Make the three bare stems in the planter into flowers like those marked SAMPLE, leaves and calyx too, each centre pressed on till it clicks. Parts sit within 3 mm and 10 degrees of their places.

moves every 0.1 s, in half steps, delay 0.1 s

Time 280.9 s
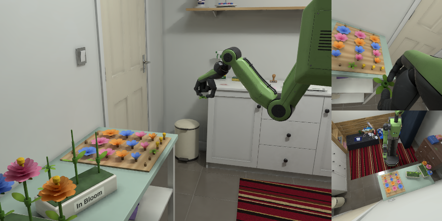C517 R541587570494600495427499569009t518530606i518564607m506543568r490542561e612587530

R498510500 B514498520
B525499538
R494512501 B535500557
B543502572
B550503581
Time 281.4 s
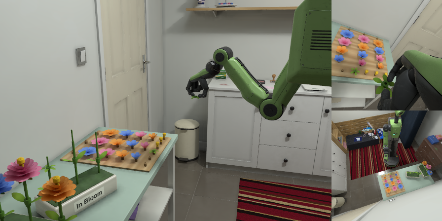C517 R524587567494600494422499562009t518530606i518564607m506543568r490542561e593587534

B556504587
R498510498 B558505590
B559506592
B559506589
B556506581
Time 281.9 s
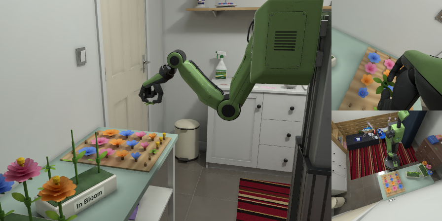C517 R476590550497600492408500540009t518530606i518564607m506543568r490542561e559588535

B550505573
B543505562
B535504548
B526503533
R502502504 B514502516
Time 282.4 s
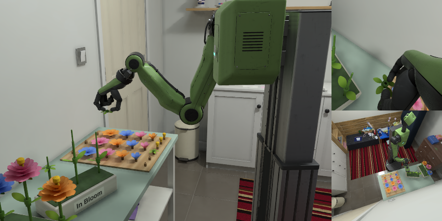C517 R440588520498600492401499517009t518530606i518564607m506543568r490542561e523588527

hold
hold
hold
hold
R496504500
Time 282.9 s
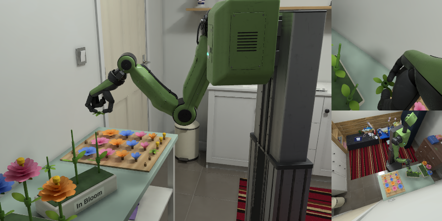C517 R436588517498600492401499514009t518530606i518564607m506543568r490542561e519588525

hold
hold
hold
hold
R500502502
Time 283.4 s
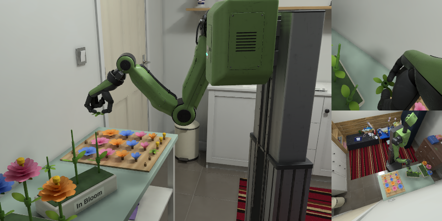C517 R436588517498600492401499514009t518530606i518564607m506543568r490542561e519588525

R502500500 B500500500
R503502496500498502500
R504504487500494504500
R501510476499490506500
R500514466497490506500
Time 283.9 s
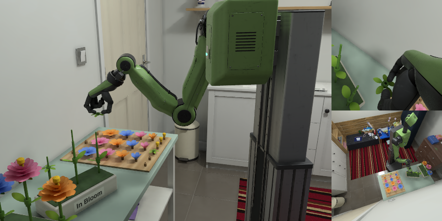C517 R435589515497600492401498512009t518530606i518564607m506543568r490542561e520589523

R501522456495488507500
R504526451495486507500
R505532461497488506500
R505536477
R505532489
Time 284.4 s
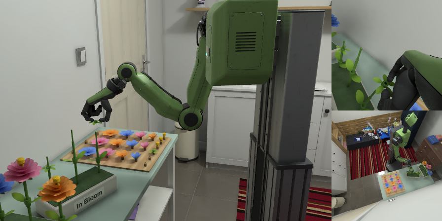C517 R435595505492599489400492502009t518530606i518564607m506543568r490542561e527591515

R503522496
R504510498500500500500
hold
hold
hold
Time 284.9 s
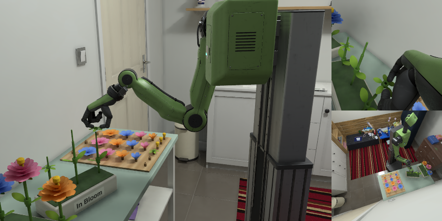C517 R435599505493599488400493501009t518530606i518564607m506543568r490542561e528591515

hold
R500508500
R498516500
R500516502
R502510502500502500500
R502508500
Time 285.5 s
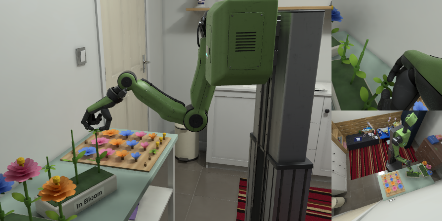C517 R434601505493599488400493502009t518530606i518564607m506543568r490542561e529591516

R500508500
R502506498
R502504500
hold
R504502500
